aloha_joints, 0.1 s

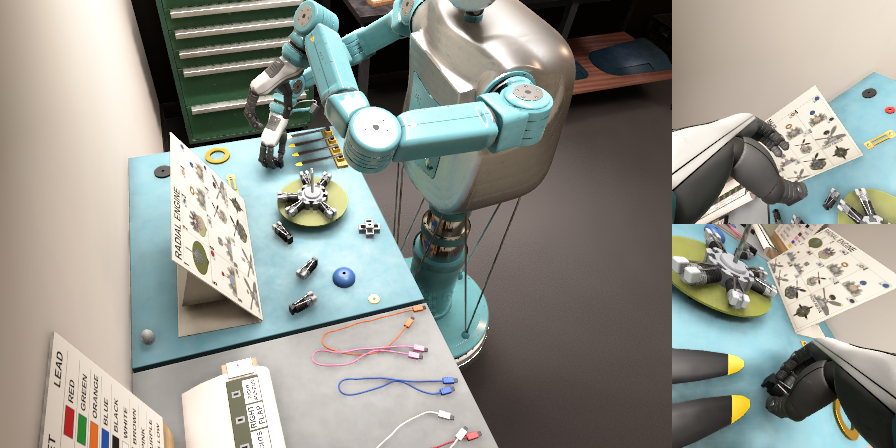R joints 28 48 -37 103 57 -55 -10, 467 -230 18, 0 0 -100, 73 68 0, 26, tips 15 27 124, 21 67 125, 4 67 125. L joints 94 6 -68 95 50 -114 85, 500 -3 323, 0 0 -100, -98 -22 0, 52, tips 15 -13 125, 21 -80 125, 4 -80 125. Torso joints 335. Base. Camera 627 930 962, -20 -66 -72, -96 27 2
[1.641, 0.107, -1.189, 1.663, 0.870, -1.992, 1.486, 0.54, 0.015, -0.013, 0.125, 0.021, -0.080, 0.125, 0.004, -0.080, 0.125, 0.487, 0.832, -0.650, 1.805, 0.987, -0.965, -0.175, 0.27, 0.015, 0.027, 0.124, 0.021, 0.067, 0.125, 0.004, 0.067, 0.125, 0.335, 0.000, 0.000, 0.000]

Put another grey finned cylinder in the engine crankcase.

[1.641, 0.107, -1.189, 1.663, 0.870, -1.992, 1.486, 0.54, 0.016, -0.013, 0.124, 0.020, -0.080, 0.126, 0.004, -0.080, 0.126, 0.488, 0.832, -0.650, 1.805, 0.987, -0.965, -0.175, 0.19, 0.015, 0.031, 0.124, 0.021, 0.063, 0.125, 0.004, 0.062, 0.125, 0.335, 0.000, 0.000, 0.000]
